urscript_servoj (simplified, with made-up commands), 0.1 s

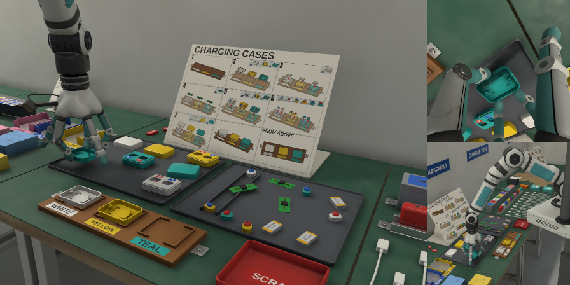R joints -53 53 97 0 30 31, 389 434 45, 0 0 -100, 93 37 0, 56, tips 0 -36 146, 102 -33 138, 21 30 147, -21 29 146, -107 -35 135. Torso joints 781. Base. Camera 136 -395 370, 57 74 -35, 79 -61 2
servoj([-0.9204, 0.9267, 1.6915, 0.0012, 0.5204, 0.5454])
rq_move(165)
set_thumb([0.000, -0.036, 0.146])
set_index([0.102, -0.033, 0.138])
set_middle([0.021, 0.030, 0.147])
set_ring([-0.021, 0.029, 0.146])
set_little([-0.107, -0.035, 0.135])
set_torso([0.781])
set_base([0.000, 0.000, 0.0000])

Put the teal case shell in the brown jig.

servoj([-0.8705, 0.8542, 1.8076, 0.0015, 0.4788, 0.4955])
rq_move(189)
set_thumb([0.000, -0.032, 0.145])
set_index([0.106, -0.034, 0.134])
set_middle([0.020, 0.028, 0.146])
set_ring([-0.019, 0.026, 0.145])
